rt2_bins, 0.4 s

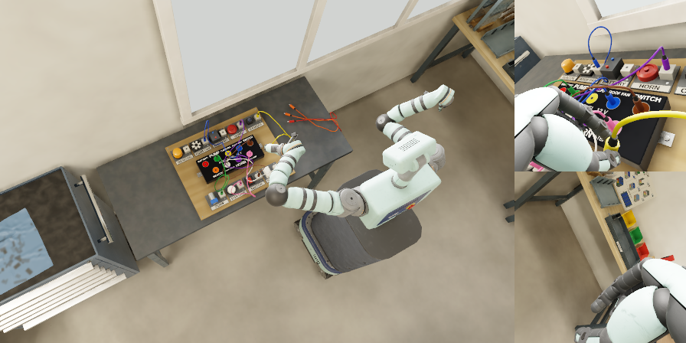R 270 -518 1060, -25 -4 -97, 17 -99 0, 11, tips 13 23 104, 13 55 105, 5 37 62. L 487 342 972, 25 -15 -96, -53 -85 -1, 1, tips 12 -30 103, 17 -49 105, 6 -38 52. Base. Camera -66 854 2694, 26 -22 -94, -47 -88 7

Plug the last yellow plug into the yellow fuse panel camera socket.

0 128 128 128 128 128 128 222 128 128 128 128 128 128 128 128 128 137 150 122 86 64 131 255 129 127 127 129 130 127 128 128 128 128 128 128
